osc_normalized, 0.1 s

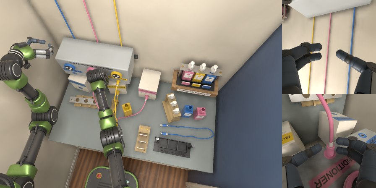R 744 161 1028, 24 56 -79, -15 83 54, 29, tips 0 -23 129, 12 22 130, -12 22 130. L 706 280 1440, 77 -43 -47, 48 88 0, 29, tips 0 23 129, 12 -22 130, -12 -23 130. Base. Camera 251 -248 2173, 37 8 -93, 19 -98 -1

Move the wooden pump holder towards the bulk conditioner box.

[-0.035, -0.037, 0.044, 0.000, 0.000, 0.000, 0.55, 0.000, 0.000, 0.000, 0.000, 0.000, 0.000, 0.000, 0.000, 0.000, 0.000, 0.000, 0.000, 0.000, 0.000, 0.000, 0.55, 0.000, 0.000, 0.000, 0.000, 0.000, 0.000, 0.000, 0.000, 0.000, 0.000, 0.000, 0.000]
